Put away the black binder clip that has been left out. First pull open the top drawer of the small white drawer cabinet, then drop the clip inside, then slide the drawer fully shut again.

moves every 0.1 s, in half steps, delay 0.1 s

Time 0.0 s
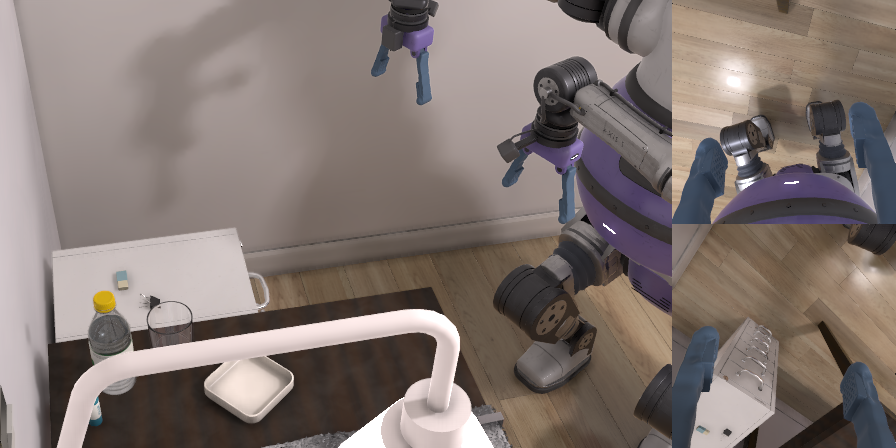C541 R541731610500600500567500426100e560688687 L593739544500600500433500574100e644692483

hold
R500506500 L500506500
R500518500e500518500 L500518500e500518500
R500532500e500534500 L500532500e500532500
R500532500e500536500 L500532500e500534500
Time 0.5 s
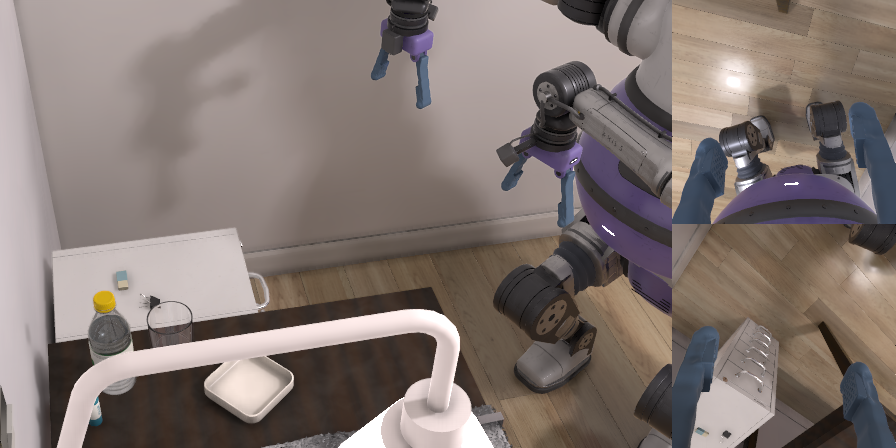C541 R541735610500600500567500426100e560691687 L593743544500600500433500574100e644696483

R500520500e500524500 L500520500e500522500
hold
hold
hold
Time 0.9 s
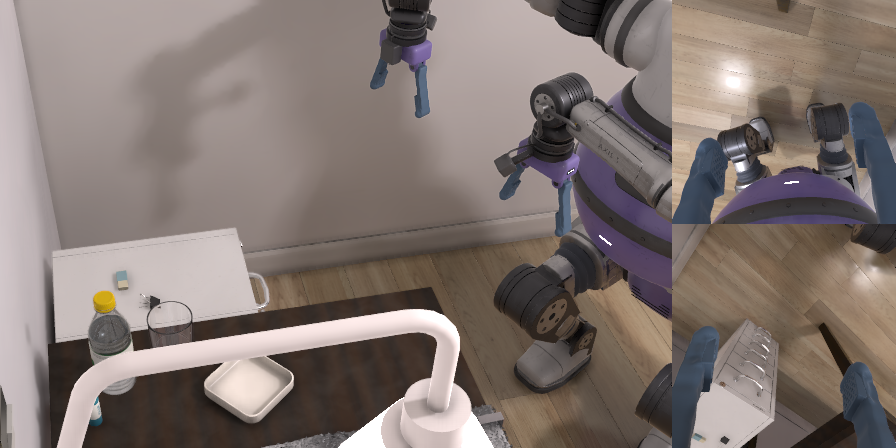C541 R541737610500600500567500426100e560694687 L593745544500600500433500574100e644699483

hold
hold
R493502497500498502500
R477510486499494504500
R454522472498488511500
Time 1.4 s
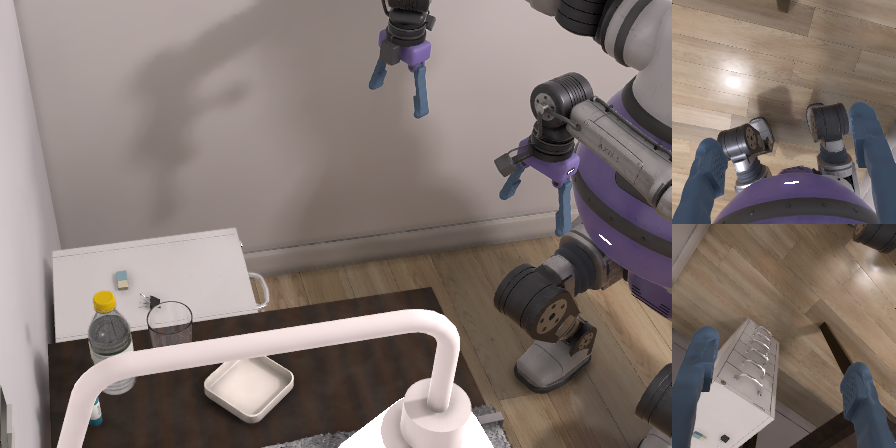C541 R538738609498600500569501427100e559694686 L593745544500600500433500574100e644699483

R432536456499480516500
R414550443498472521500
R402566433499464525500
R396582426502456530500
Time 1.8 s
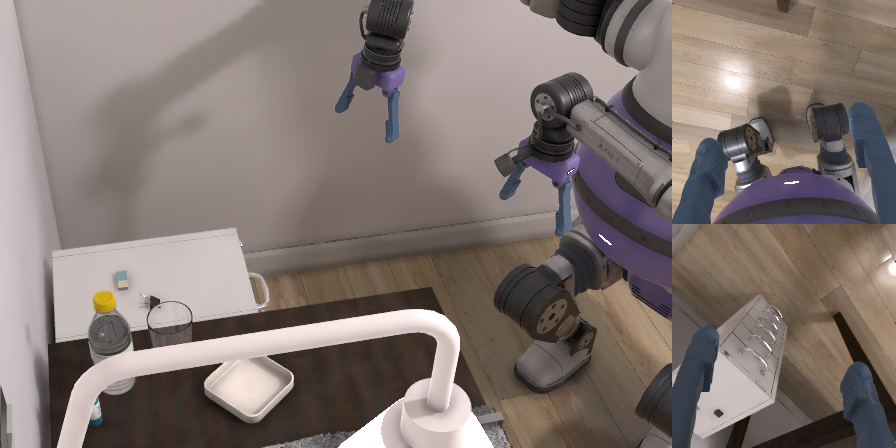C541 R520749597484599497581511443100e551695675 L593745544500600500433500574100e644699483

R397598422506450531500e464556428
R408610422508446533500e472576428
R427620426510446531500e481574430
R444618431512446530500e490570437
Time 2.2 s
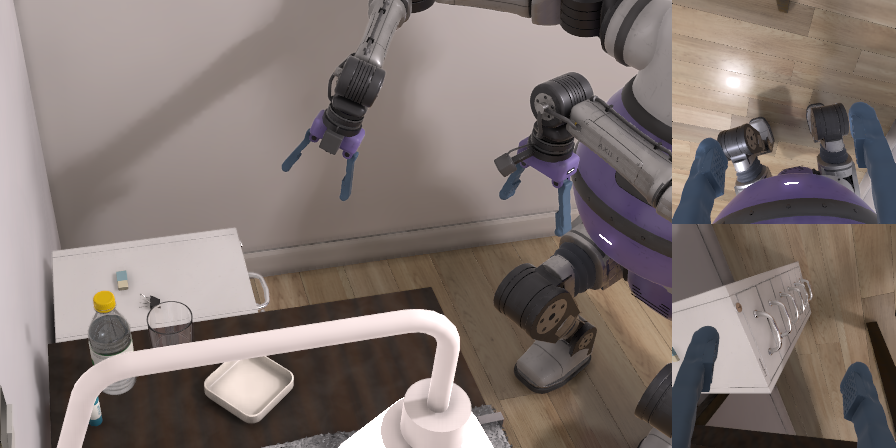C541 R500772580465593493592533479100e544709659 L593745544500600500433500574100e644699483

R464616442513448526500e500574445
R481604453514454522500e506566456
R491586465512462518500e508554466
R499562476509472513500e510540478
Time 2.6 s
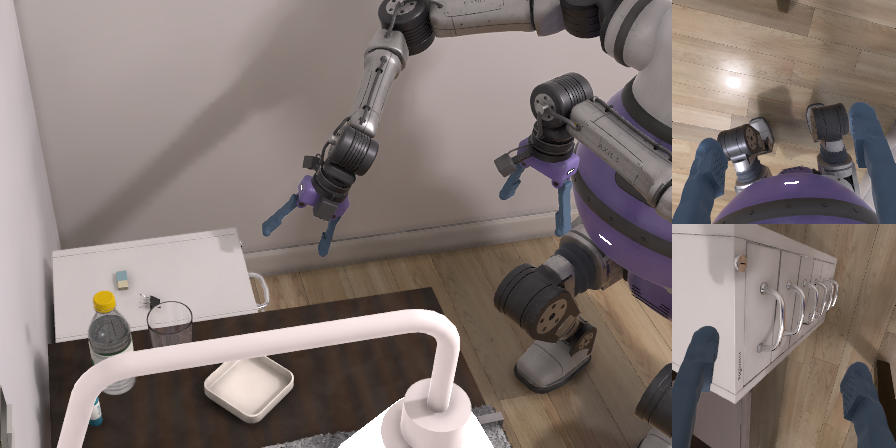C541 R495795569454588489587548515100e545723648 L593745544500600500433500574100e644699483

R502536487505484507500
R501514496
hold
hold
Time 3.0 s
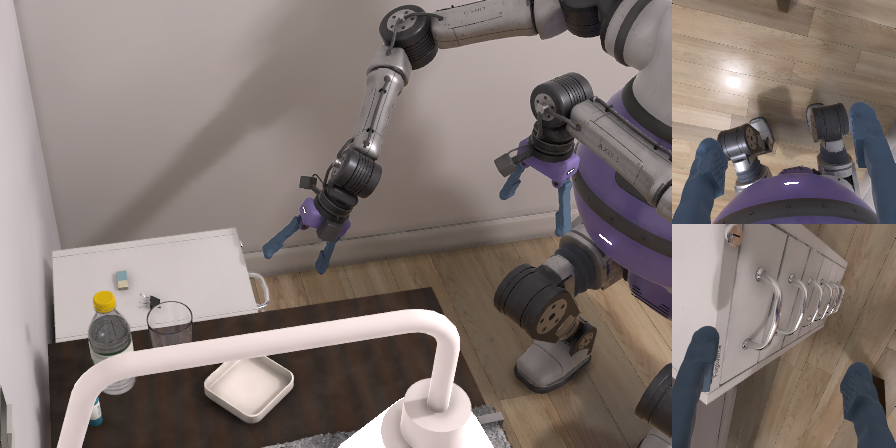C541 R495800568452587488584550522100e546726647 L593745544500600500433500574100e644699483

hold
R485516497500500500460
R468534494498498500460
R462546491498498500460
R461546489
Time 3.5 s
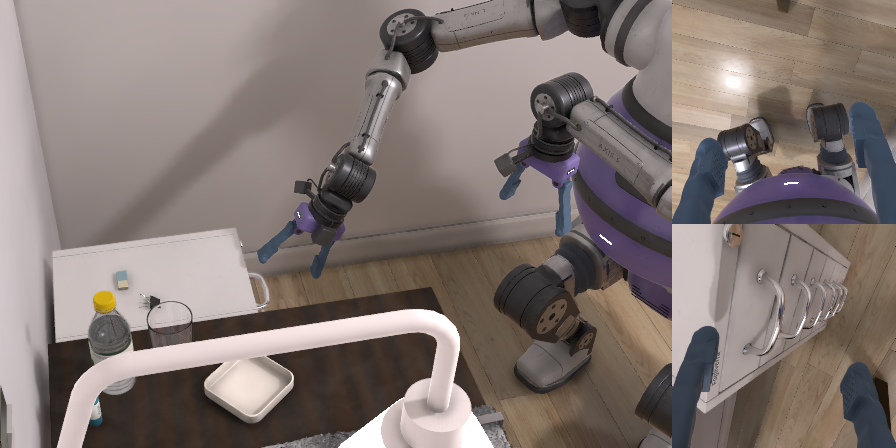C541 R491805567452587487584550522094e546729642 L593745544500600500433500574100e644699483

R466546490500500500460
R470546492500500500470
R474542493
R479534496
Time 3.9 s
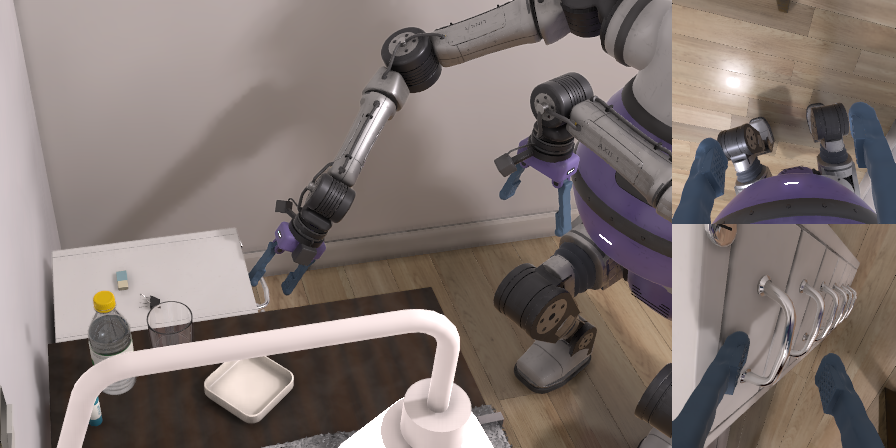C541 R483815565452587487584550522036e548734633 L593745544500600500433500574100e644699483

R489518498
R496506499
hold
R500500500500500502470
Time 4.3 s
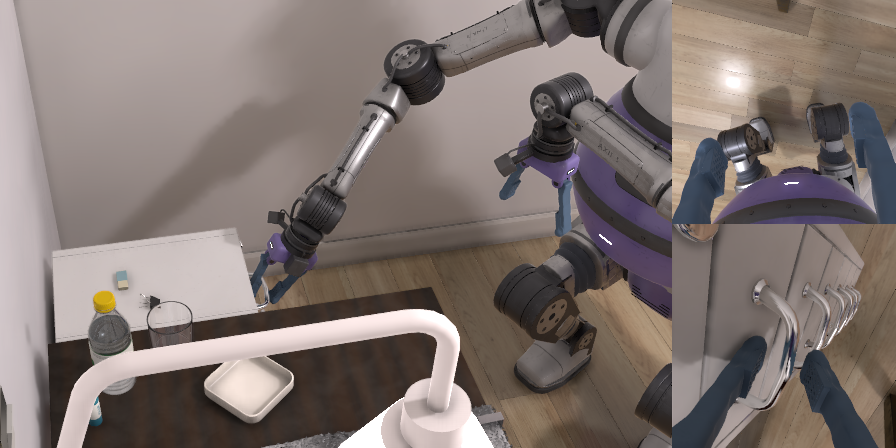C541 R481819564452587487584550522030e549735631 L593745544500600500433500574100e644699483

hold
hold
hold
hold
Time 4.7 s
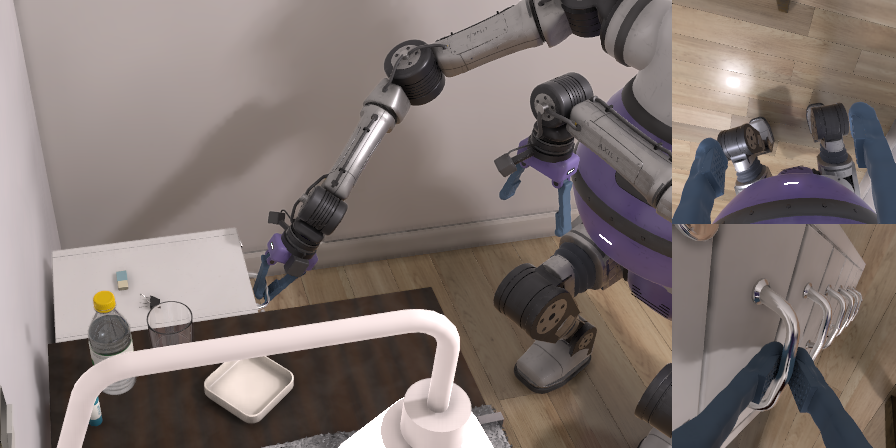C541 R481819564451586487583551522002e549735631 L593745544500600500433500574100e644699483

hold
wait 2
R523498506
R549500513
R571500519
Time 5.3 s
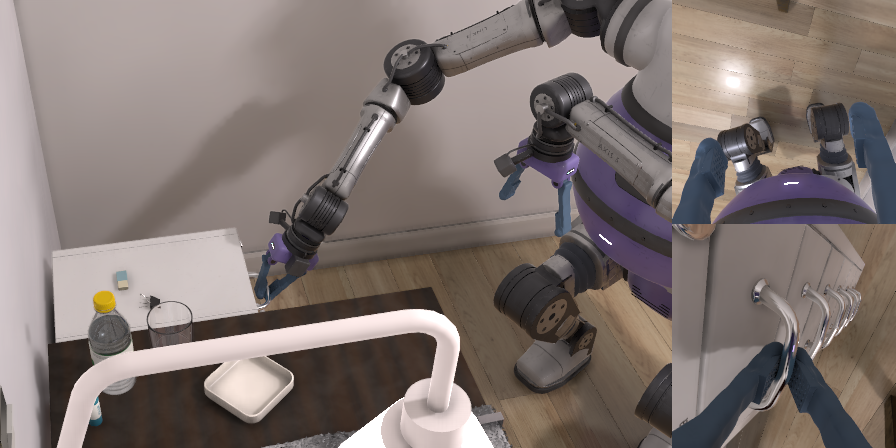C541 R484819565451586487583551522001e549735635 L593746544500600500433500574100e644699483

R582500523500500498500
R584500523
R584500523
R584500523e504492542
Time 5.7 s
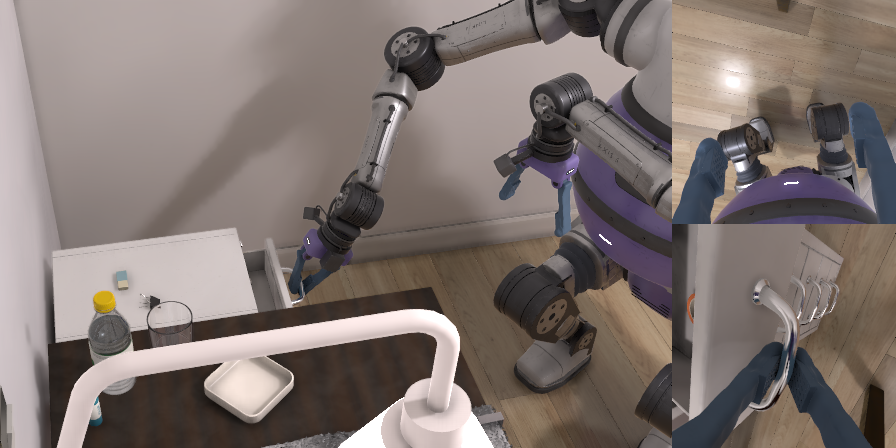C541 R502819570451586487583551522002e550735647 L593745544500600500433500574100e644699483

R584500525
R584500525
R582500523
R567500520
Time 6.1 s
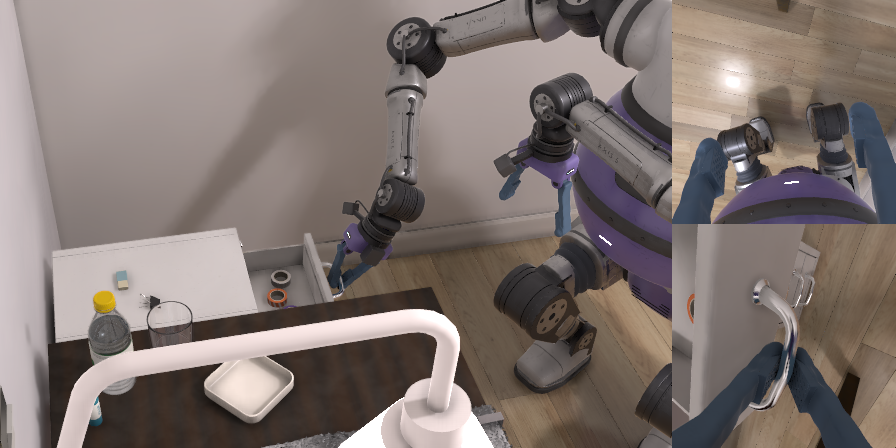C541 R520819575451586486583551522002e552735654 L593745544500600500433500574100e644699483

R550500517
R529500511
hold
hold
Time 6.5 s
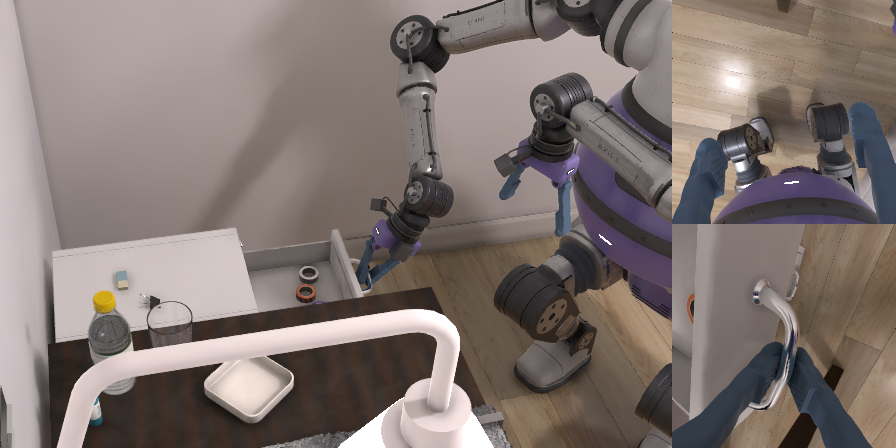C541 R530819577451586486583551522002e553735656 L593745544500600500433500574100e644699483

hold
R498500502500500500521
hold
hold
hold
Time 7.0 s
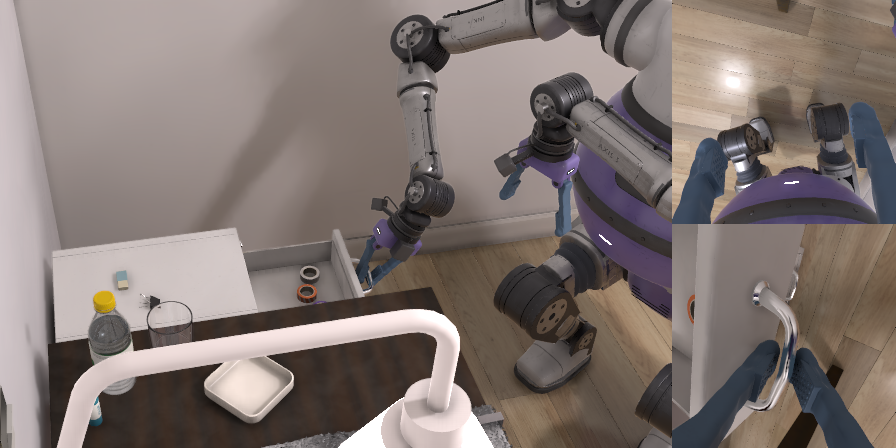C541 R529819577451586486583551522027e553735656 L593745544500600500433500574100e644699483

R508486500
R522462506
R517438493498496500540
R498424466494492503540
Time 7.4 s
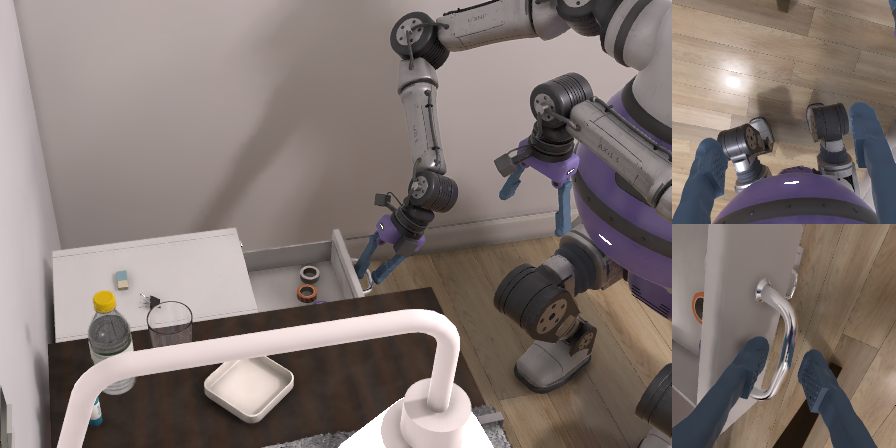C541 R532813578451586486583551522027e552732659 L593745544500600500433500574100e644699483

R477420443493488505540
R464424430491486508540e481478473
R457428425489486508533
R455430425489486508500
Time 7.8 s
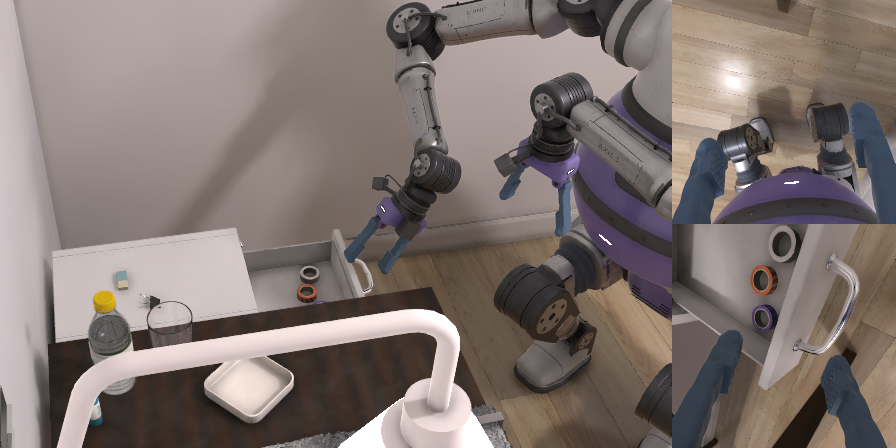C541 R527796565449583476578556526081e549728654 L593745544500600500433500574100e644699483

R455428425490486510500
R455428425490486510500
R455428425490486510500
R455428427490486510500
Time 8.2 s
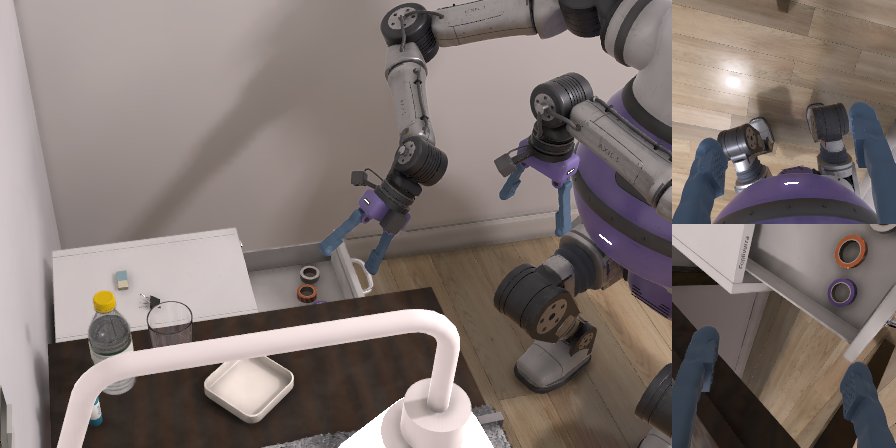C541 R517780548447577465571563530100e545725646 L593745544500600500433500574100e644699483

R457430425488486512500
R457434423488486512500
R456438417489484514500e490486449
R457444413487484517500e491484445
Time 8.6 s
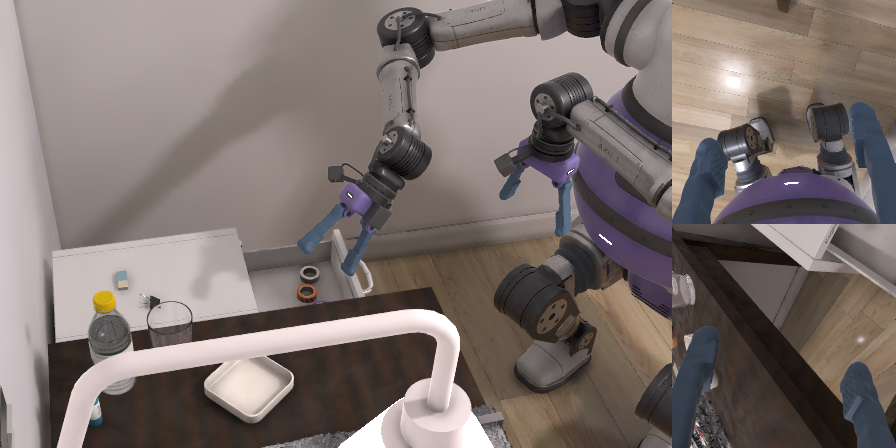C541 R507765531445569453562572532100e543722636 L593745544500600500433500574100e644699483

R460452408485484519500
R461458404484482521500
R462468399484482523500
R464476397483482528500
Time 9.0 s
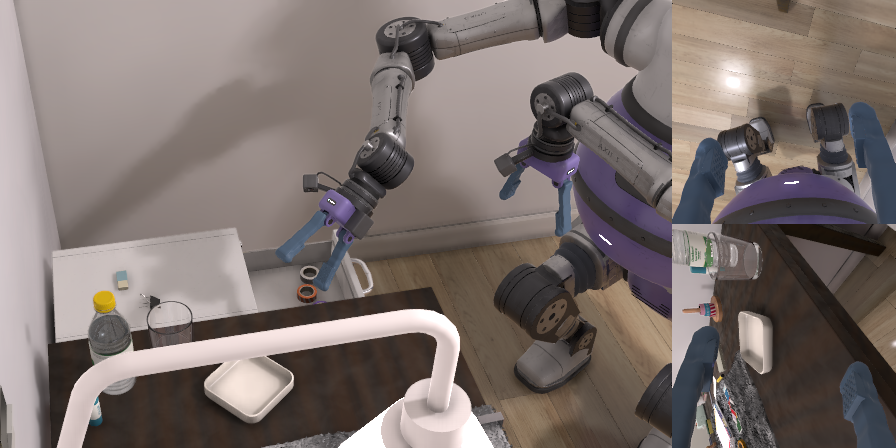C541 R498755510443554439546583530100e543721621 L593745544500600500433500574100e644699483

R465480395481482530500
R467482394481482530500
R472486406483486528500
R477488425486490523500
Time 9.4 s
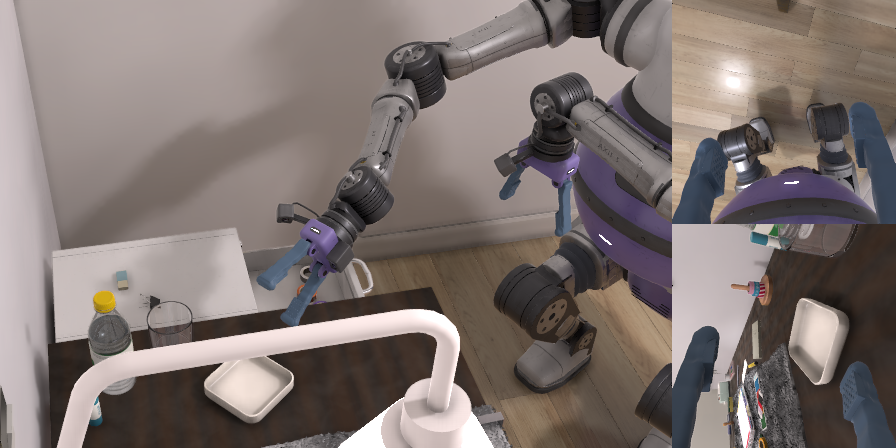C541 R490750487443533425523594524100e550724601 L593745544500600500433500574100e644699483

R487496452492494514500
R496500478497498507500
R499502496498500502500
hold
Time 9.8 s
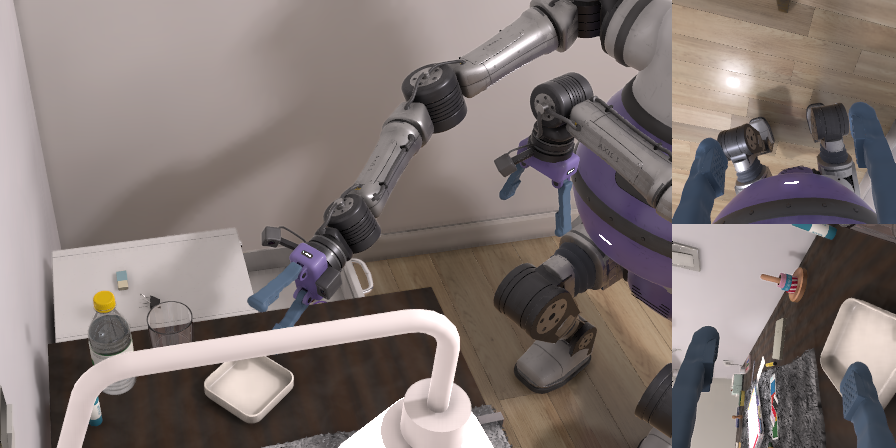C541 R487749478443524422514597520100e554724593 L593745544500600500433500574100e644699483

hold
R497510494
R491520487
R489526486
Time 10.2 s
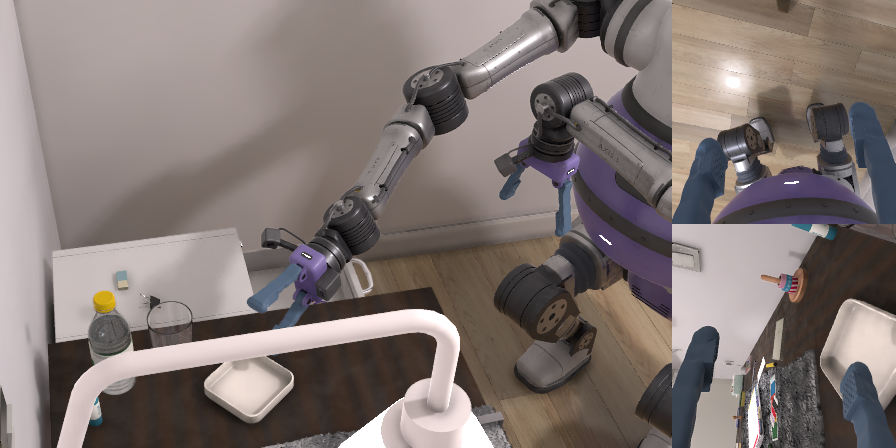C541 R487750477443524421514597519100e556725589 L593745544500600500433500574100e644699483

R490524490
R495522495500502500500
R498520498
R500514500
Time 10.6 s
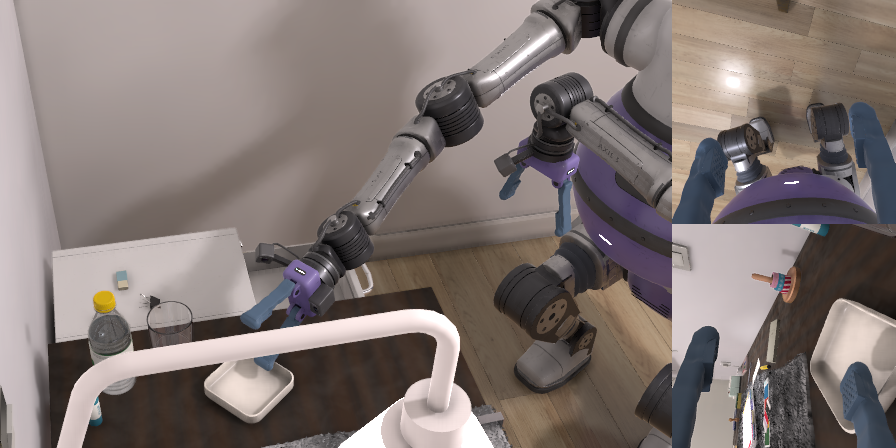C541 R485755475442524422514597519100e561725583 L593745544500600500433500574100e644699483

hold
hold
R500500500502500498500
R500502502504500497500
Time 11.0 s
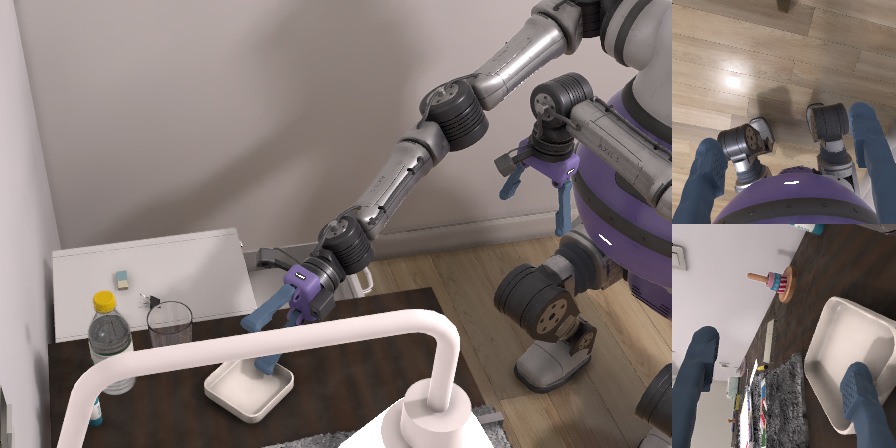C541 R485757475442524422514597519099e561725583 L593745544500600500433500574100e644699483

R501502504506500497500
R501504504505500495500
R503504504505500495500
R505504503506500497500
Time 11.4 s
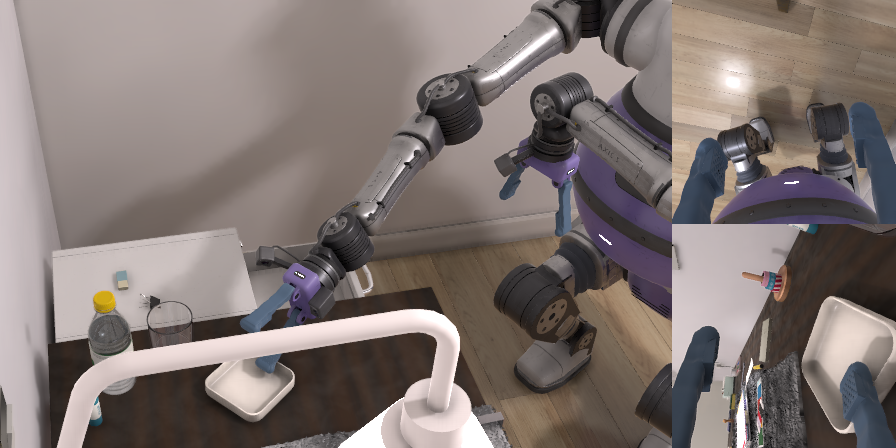C541 R485757476443528423517596522099e559722584 L593745544500600500433500574100e644699483

R505504507507500497500
R509504513507500495500
R509504515507500495500
R511504514507500495500
